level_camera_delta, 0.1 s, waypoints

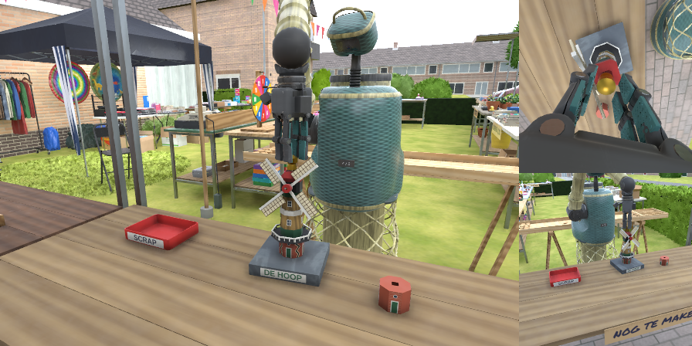R 72 148 768, 0 100 -1, 82 0 57, 35. Camera 437, -1 25 97, 100 2 0

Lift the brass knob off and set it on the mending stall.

R500502500500509500500
